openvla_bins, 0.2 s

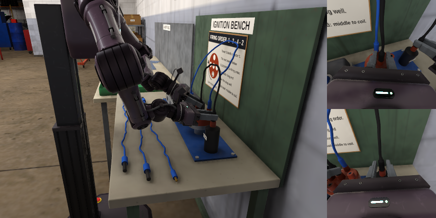R 184 25 832, 97 9 24, 19 37 -91, 26. L 160 -24 974, 87 48 -9, -29 35 -89, 26. Base. Camera 487, 0 -93 -37

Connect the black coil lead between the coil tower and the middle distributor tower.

127 128 128 128 128 128 61 127 127 129 127 128 128 63 128 128 128
